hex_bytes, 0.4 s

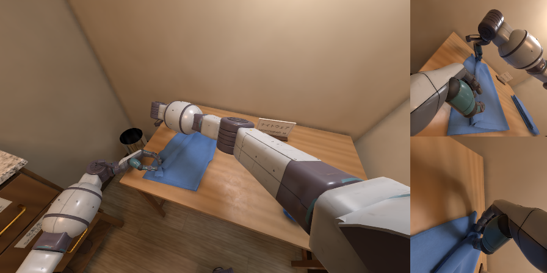R -66 664 687, 77 62 -14, 13 7 99, 22, tips 21 37 153, 30 79 155, 6 80 154. L -245 663 382, 95 19 -25, -24 -11 -97, 22, tips 21 -37 153, 30 -79 155, 6 -79 154. Base. Head -16 50. Camera 712, 0 76 65, 100 0 0

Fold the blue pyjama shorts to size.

80C7FC7E8800800800C388008008008008008008008008008078017E3800800800C3B800800800800800800800800800800800800800800
